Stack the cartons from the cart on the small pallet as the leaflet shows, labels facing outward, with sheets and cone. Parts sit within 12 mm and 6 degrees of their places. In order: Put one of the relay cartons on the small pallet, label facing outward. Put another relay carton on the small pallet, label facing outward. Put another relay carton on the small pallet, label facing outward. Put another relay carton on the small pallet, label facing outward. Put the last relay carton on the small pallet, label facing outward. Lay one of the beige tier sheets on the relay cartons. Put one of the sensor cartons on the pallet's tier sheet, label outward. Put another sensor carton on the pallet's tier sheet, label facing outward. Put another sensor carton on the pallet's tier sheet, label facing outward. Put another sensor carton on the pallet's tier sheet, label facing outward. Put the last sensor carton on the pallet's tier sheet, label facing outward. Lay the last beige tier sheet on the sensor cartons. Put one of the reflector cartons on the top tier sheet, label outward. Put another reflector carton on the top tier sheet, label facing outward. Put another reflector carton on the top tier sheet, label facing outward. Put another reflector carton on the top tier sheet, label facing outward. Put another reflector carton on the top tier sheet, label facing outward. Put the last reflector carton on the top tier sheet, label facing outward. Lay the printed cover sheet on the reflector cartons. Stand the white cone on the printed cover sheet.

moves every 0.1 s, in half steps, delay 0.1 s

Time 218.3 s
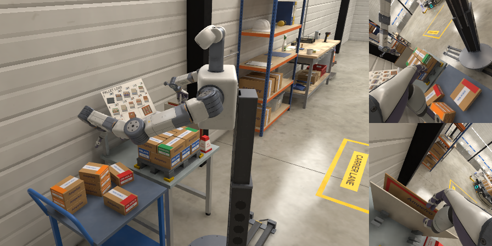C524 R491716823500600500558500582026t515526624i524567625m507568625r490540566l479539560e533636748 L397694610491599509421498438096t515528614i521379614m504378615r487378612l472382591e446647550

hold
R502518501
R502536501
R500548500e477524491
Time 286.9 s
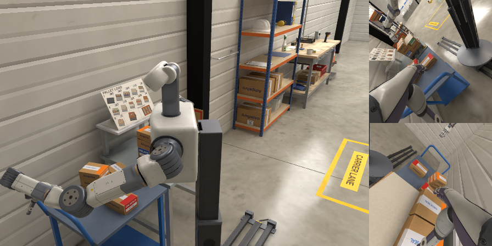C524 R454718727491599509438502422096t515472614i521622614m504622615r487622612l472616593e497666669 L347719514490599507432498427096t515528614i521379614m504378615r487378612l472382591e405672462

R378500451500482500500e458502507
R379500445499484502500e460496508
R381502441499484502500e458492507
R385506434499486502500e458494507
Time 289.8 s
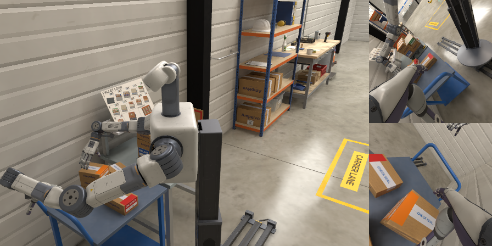C524 R355749651489599505472502404096t515472614i521622614m504622615r487622612l472616593e440688652 L346719513490599508432498427096t515528614i521379614m504378615r487378612l472382591e405672462

hold
R501522498
R503544499
R502558501
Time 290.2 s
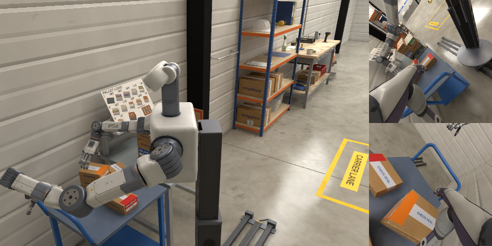C524 R355750651489599505472502404096t515472614i521622614m504622615r487622612l472616593e440688651 L346719513490599508432498427096t515528614i521379614m504378615r487378612l472382591e405672462

R501552503
R500548500
R500542500500500500500
R500526500
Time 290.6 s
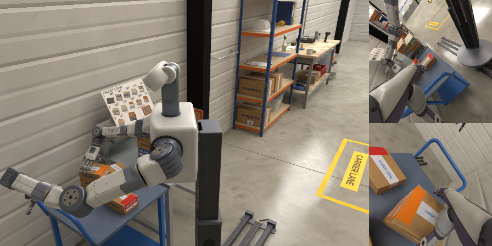C524 R356760652489599505472502404096t515472614i521622614m504622615r487622612l472616593e437691647 L346719514490599507432498427096t515528614i521379614m504378615r487378612l472382591e405672462

R500510500
hold
Rt500503502i500493504m500495504r500496503l500495504
Rt500505503
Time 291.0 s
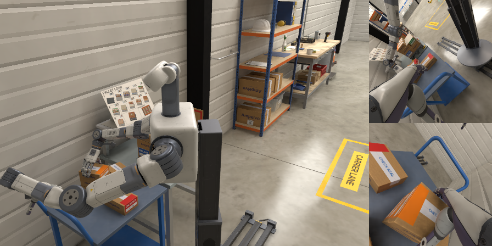C524 R356764652489599505472502404096t515472614i521621615m504622615r487622612l472616593e436691646 L346719513490599507432498427096t515528614i521379614m504378615r487378612l472382591e405672462

Ri500494504m500495504r500496503l500495504
Rt500504502i500496503m500494504r500496503l499491506
Rt500500501i500496502m500494503r500496503
Rt500497497i500501499m500494503r500495503
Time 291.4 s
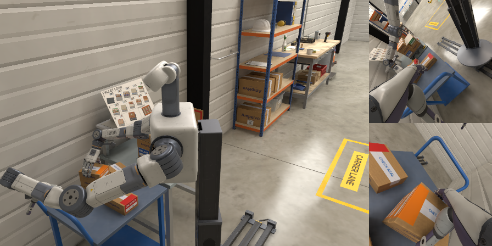C524 R356764651489599505472502404096t515477617i521615619m504615621r488617616l472604602e436691646 L346719513490599507432498427096t515528614i521379614m504378615r487378612l472382591e405672462

Rt500496497m500495503r500495503l500496502
Rm500495503r500495503l500496502
Rm500495503r500496503l500495502
Rm500494502r500495503l500495502
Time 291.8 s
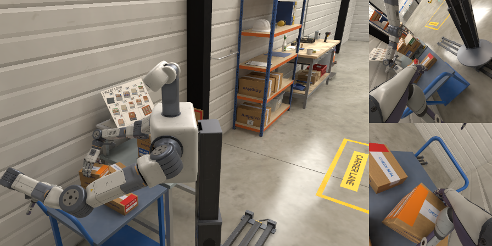C524 R355763651489599505472502404096t515473614i521616618m504609624r488611619l472598606e436691646 L347719513490599508432498427096t515528614i521379614m504378615r487378612l472382591e405672462

Rt500507504i500496502m500498500r500497501l500508496
Rt500516507i500492503m500496500
Rt501523508i500488504m500493500
Rt501518506m500490501r500494502
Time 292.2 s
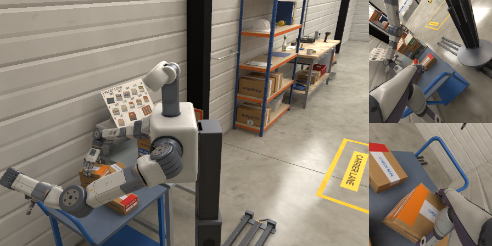C524 R356763652488599505472502404096t515481619i521612620m504609624r488609620l472603603e436691646 L347719513490599508432499427096t515528614i521379614m504378615r487378612l472382591e405672462

Rt501515504i500490504m500485502r500492502l499500500
Rt500513503
Rr500492502
Rl500501499
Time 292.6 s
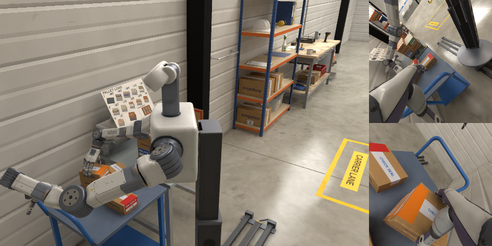C524 R356763652489599506472502404096t515484621i521611620m504609624r487608621l472602604e436691646 L347719513490599508432498427096t515528614i521379614m504378615r487378612l472382591e405672462

R501494498
R501476498t499512502m501486502
R508458502
R520444510499504502500t495511502i499489503r501493502
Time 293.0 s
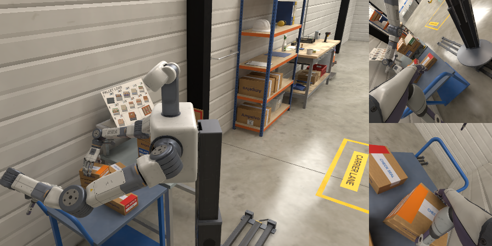C524 R356761652489599505472502404096t518484621i521611620m503608625r487608621l473600604e437691647 L346719514490599507432499427096t515528614i521379614m504378615r487378612l472382591e405672462

R542440519
R564432530499506502500e586472562
R583428537498508499500t494510502i500491503m501485502r501492502e601456572
R596422543498510499500
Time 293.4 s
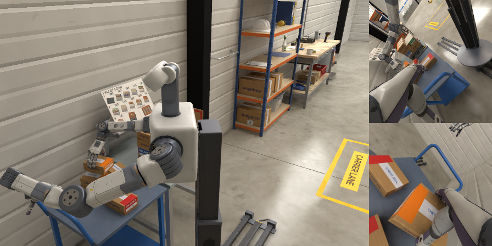C524 R365749656489599506469502405096t517484621i521610620m503608625r487608621l473600604e449688656 L346719513490599508432499427096t515528614i521379614m504378615r487378612l472382591e405672462

R599420545498508499500
R593424540500506500500t494510501i500491503r501491502e600432547
R586430536500506500500e590466522
R587436537498506499500e589496503
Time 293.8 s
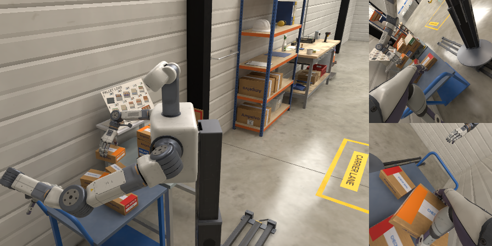C524 R384734664489599506464502407096t516483620i521610621m504608625r488608621l473600604e470675668 L347719514490599508432499427096t515528614i521379614m504378615r487378612l472382591e405672462

R591440539498506499500e586508494
R600442543498508499500
R612440543501510498500
R623442545501510498500
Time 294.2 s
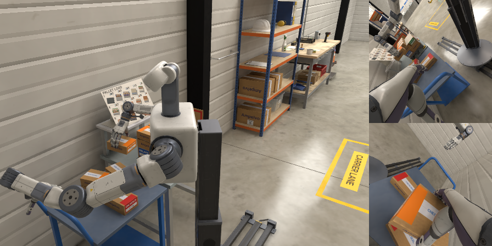C524 R402722671489599506460501408096t515483620i521609621m504607625r488607621l473600604e488676668 L346719514490599508432499427096t515528614i521379614m504378615r487378612l472382591e405672462

R626446542501510498500
R628452541499512497500e584514462
R629456539499512497500e582508461
R631462538498514499500t496510502m501485501r501490503e578504461
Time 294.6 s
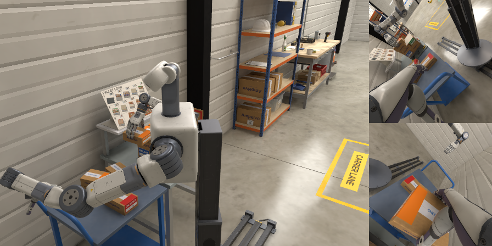C524 R426711679490599507453502412096t515483620i521609621m504607625r488607621l473601604e506680661 L346719514490599508432499427096t515528614i521379614m504378615r487378612l472382591e405672462

R635470541498514499500
R633482544499514497500
R628496548499512497500t496510502r501489503
R611516552498510499500
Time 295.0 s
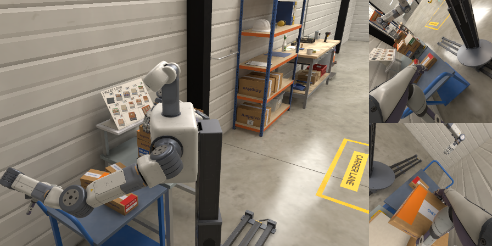C524 R452706687490599508446502416096t515483620i521609621m504607625r488607622l473601604e520680653 L347719514490599508432499427096t515528614i521379614m504378615r487378612l472382591e405672462

R590534555500508500500
R562542552
R540544546
R521532531
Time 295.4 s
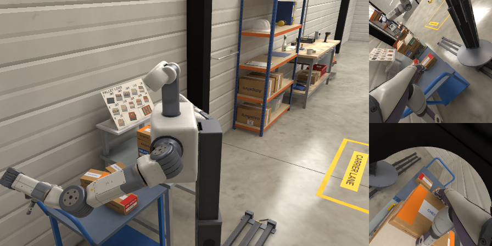C524 R468712698490599508442501418096t516483620i521609621m504607625r488607622l473601604e525680650 L347719514490599508432498427096t515528614i521379614m504378615r487378612l472382591e405672462

hold
R502502501
hold
hold
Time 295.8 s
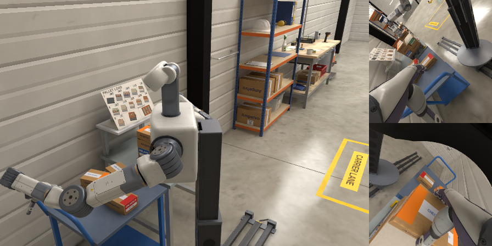C524 R469715701491599508442502418096t516483620i521609621m504607625r488607622l473601604e524680651 L346719514490599507432498427096t515528614i521379614m504378615r487378612l472382591e405672462

hold
R500502500
R499518502t497511502i499493502
R499536502498500499500
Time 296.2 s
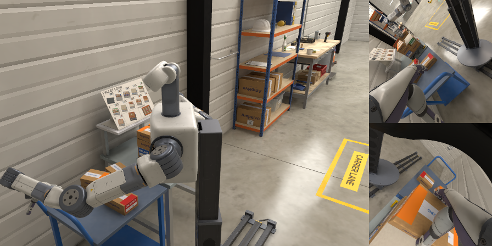C524 R469716701491599509442502418096t516483620i521609621m504607625r488607622l473601604e524680651 L346719514490599507432498427096t515528614i521379614m504378615r487378612l472382591e405672462

R496552502498498499500e493508500
R496556502e493508500
R496554502500498500500
R498544503500498500500
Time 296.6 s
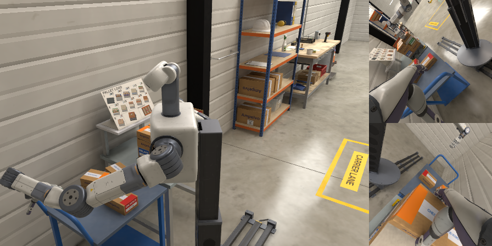C524 R469726701491599508443501418096t517483620i521609621m504607625r488607622l473601604e523682650 L346719514490599507432498427096t515528614i521379614m504378615r487378612l472382591e405672462

R499534502
R499526502t498509503i500495502m501489502r501492502
R498516499t498503501i500498501m500496501r500497501l500501500
Rt500499499i500501499m500501499r500501499
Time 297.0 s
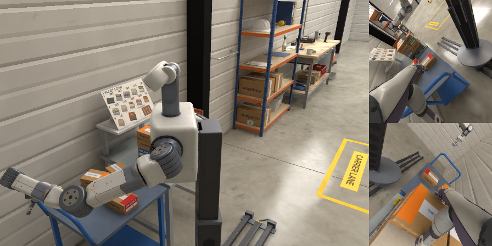C524 R468733702491599507444501417096t517482620i521609621m504607626r488606622l472602604e521684650 L346719514490599507432498427096t515528614i521379614m504378615r487378612l472382591e405672462

Rt496498499i500503498m500503498r500504498l500502499
Rt501496498i500505497m500505497r500504497l500504498
Rt500494496i500510494m500509493r500509494l500513491
Rt499494496i500509495m500510493r500508495l500510492
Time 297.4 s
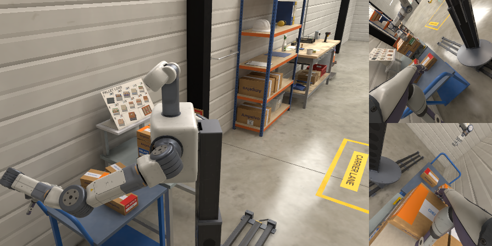C524 R468733702491599507444501417096t516477618i521614618m504611623r488610620l472605602e521684650 L346719514490599507432498427096t515528614i521379614m504378615r487378612l472382591e405672462

Rt497495496i500503499m500507495r500508495
Rt498499498l499504496
Rt500502501l499503498
Rl500501500
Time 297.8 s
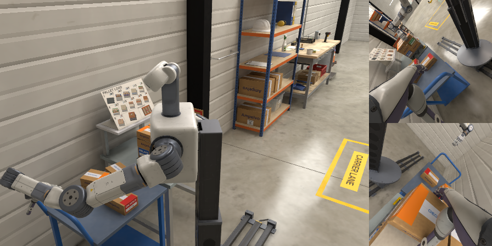C524 R468733701491599507444501417096t514472614i521619616m504619617r488619614l472615594e521684650 L346719513490599508432499427096t515528614i521379614m504378615r487378612l472382591e405672462

Rl500501500
hold
hold
R500476500t500498498i500503498m500502498r500503498l500503497
R500450500
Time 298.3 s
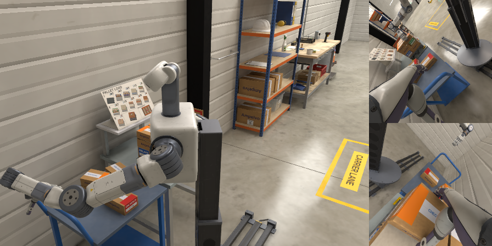C524 R468733702491599507444501417096t515474615i521618616m504619617r487620614l472615594e521684650 L346719513490599508432498427096t515528614i521379614m504378615r487378612l472382591e405672462

R500434500
R500440500
R500460500
hold
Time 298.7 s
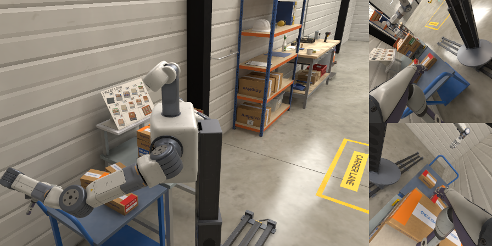C524 R469723701491599508444501417096t515475615i521621614m504621615r487622612l472617592e522681651 L346719513490599508432499427096t515528614i521379614m504378615r487378612l472382591e405672462

R500498500500500500500
hold
hold
B500500505
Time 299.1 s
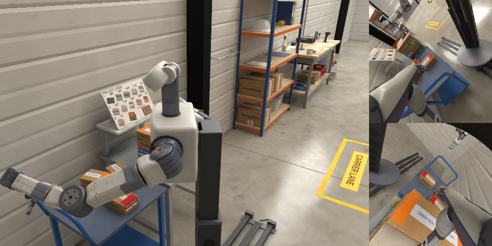C524 R469721702491599508444501417096t513473614i521621614m504621615r487622612l472617592e522681651 L346719514490599507432498427096t515528614i521379614m504378615r487378612l472382591e405672462

B500500519
B500500536
B500500545
B500500541
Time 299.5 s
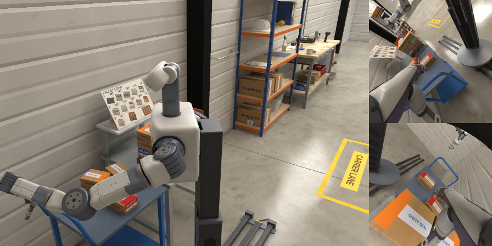C524 R457721700491599507450501414096t513473614i521621614m504621615r487622612l472617592e517681652 L348719504489599507437498423096t515528614i521379614m504378615r487378612l472382591e408672457

B500500524
hold
hold
hold
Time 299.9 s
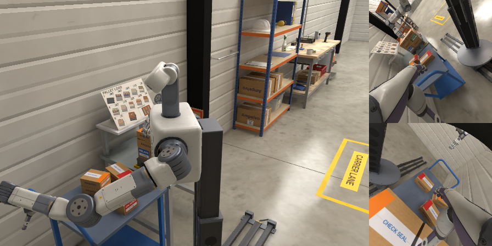C524 R447720696491599507455502411096t513473614i521621614m504621615r487622612l472617592e507681654 L350719494489599506442499419096t515528614i521379614m504378615r487378612l472382591e415672450

hold
hold
hold
hold
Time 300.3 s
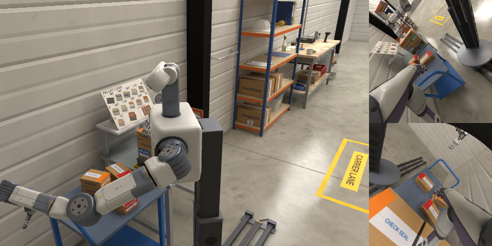C524 R448720696490599507455501411096t513473614i521621614m504621615r487622612l472617592e507681654 L350719495489599506441499419096t515528614i521379614m504378615r487378612l472382591e415672451

hold
R487498494500512500500
R470494484500526500500
R450492474500544500500
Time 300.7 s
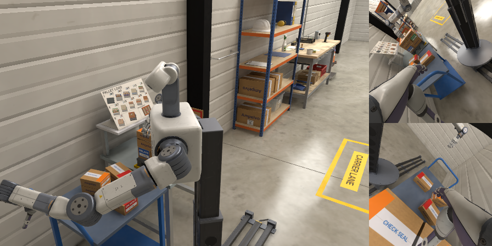C524 R446720696491599507450501413096t513473614i521621614m504621615r487622612l472617592e508681653 L350719495489599506441498419096t515528614i521379614m504378615r487378612l472382591e415672451

R437494468500556500500
R429500463500564500500
R427506462499566502500
R423514462501568503500
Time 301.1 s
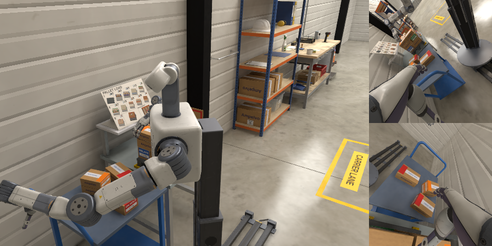C524 R434720690495599510421502438096t513473614i521621614m504621615r487622612l472617592e509687648 L350719495489599506441498419096t515528614i521379614m504378615r487378612l472382591e414672451

R424520463502568501500
R424528463502570501500
R426532464500570500500
R425536466500568500500
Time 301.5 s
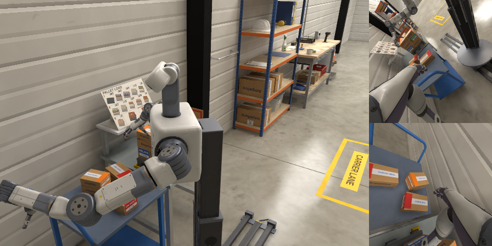C524 R419724683500599512402502481096t513473614i521621614m504621615r487622612l472617592e508695642 L350719495489599506441498419096t515528614i521379614m504378615r487378612l472382591e415672451

R425538466502568501500
R425540466502568501500
R426538464502568501500e430560462
R426538464500570500500
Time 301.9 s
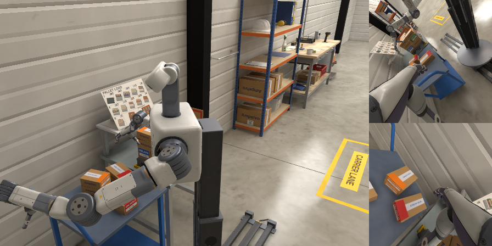C524 R405731676505599511404502527096t513473614i521621614m504621615r487622612l472617592e500704637 L350719495489599506441498419096t515528614i521379614m504378615r487378612l472382591e414672451

R425538466502570501500
R425542466500570500500
R425542466500568500500
R428542465501568498500
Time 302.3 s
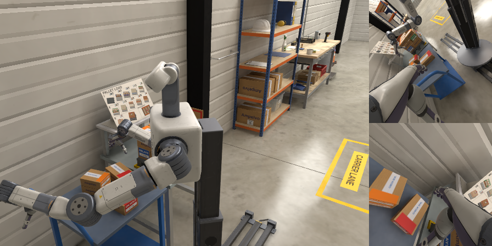C524 R390739669509599507427502568096t513473614i521621614m504621615r487622612l472617592e482716628 L350719495489599506441498419096t515528614i521379614m504378615r487378612l472382591e415672451

R428542465501568498500
R428544465501570498500
R428546465501570498500
R428544465501568498500
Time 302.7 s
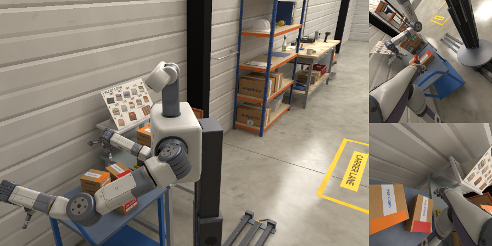C524 R376747662511599502466502594096t513473614i521621614m504621615r487622612l472617592e459721617 L350719495489599506441498419096t515528614i521379614m504378615r487378612l472382591e415672451

R428542465501566498500
R429542466501566498500
R436544467502562501500
R449544476502550501500
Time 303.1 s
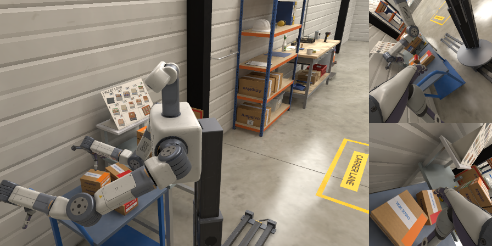C524 R362756655512599497512502599096t513473614i521621614m504621615r487622612l472617592e435717606 L350719495489599506441498419096t515528614i521379614m504378615r487378612l472382591e415672451

R464542482500536500500
R482528491500520500500
hold
hold
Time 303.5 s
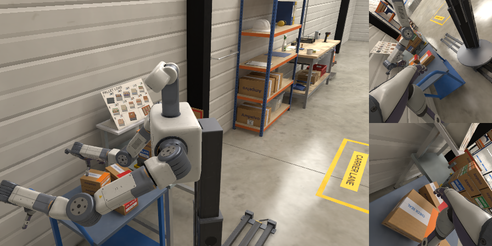C524 R355763652511599495533501594096t513473614i521621614m504621615r487622612l472617592e421709602 L350719495489599506441498419096t515528614i521379614m504378615r487378612l472382591e415672451

hold
hold
R500522500
R502544501
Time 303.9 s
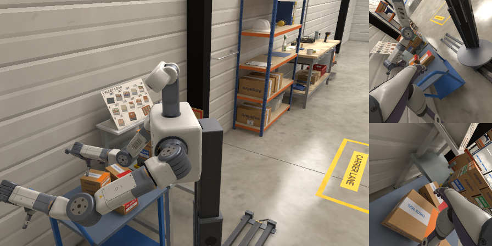C524 R356763652511599495533501594096t513473614i521621614m504621615r487622612l472617592e421709602 L350719495489599506441498419096t515528614i521379614m504378615r487378612l472382591e415672451

R502556501
R500550500
R500546500
R500540500
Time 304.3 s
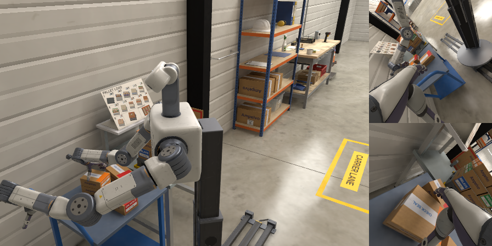C524 R356773652511599494533502594096t513473614i521621614m504621615r487622612l472617592e420708603 L350719495489599506441498419096t515528614i521379614m504378615r487378612l472382591e415672451

R502526501
R500510500
hold
Rt502502502i500495504m500496504r500494504l500495505
